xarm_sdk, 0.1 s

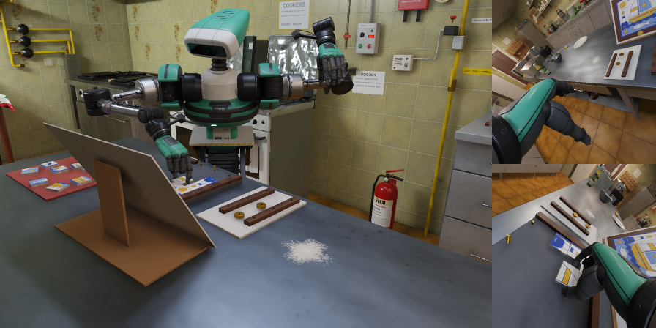R 544 -107 40, 7 7 -100, 72 69 10, 34, tips 15 11 125, 15 75 126, 6 45 63, -10 42 56, -22 41 51. L 379 366 307, 16 0 -99, -99 0 -16, 96, tips 15 12 123, 21 -106 124, 4 -106 125, -13 -107 122, -28 -104 102. Base. Camera 1627 69 468, -94 2 -34, 3 100 -1
right.set_servo_cartesian([543.7, -107.0, 40.2, 174.5, -0.2, 133.9])
right.set_gripper_position(303)
right.move_thumb(15.4, 10.6, 124.6)
right.move_index(15.3, 75.0, 125.6)
right.move_middle(6.5, 44.6, 62.5)
right.move_ring(-10.5, 42.4, 56.1)
right.move_little(-21.7, 41.5, 51.1)
left.set_servo_cartesian([379.3, 366.2, 306.7, -171.0, 0.1, -89.7])
left.set_gripper_position(850)
left.move_thumb(15.0, 12.0, 123.1)
left.move_index(21.1, -105.7, 124.2)
left.move_middle(4.0, -106.2, 125.3)
left.move_ring(-12.5, -106.9, 121.5)
left.move_little(-28.1, -104.4, 102.2)
base.move(0.0, 0.0, 0.0)

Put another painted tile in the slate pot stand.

right.set_servo_cartesian([545.2, -103.3, 42.6, 169.6, -0.3, 134.0])
right.set_gripper_position(357)
right.move_thumb(15.5, 6.9, 124.6)
right.move_index(15.2, 81.1, 125.6)
right.move_middle(6.5, 44.1, 66.5)
right.move_ring(-9.9, 40.4, 58.1)
right.move_little(-21.2, 40.0, 53.1)
left.set_servo_cartesian([379.3, 366.1, 306.8, -171.0, 0.1, -89.7])
base.move(-0.1, -0.2, 0.0)
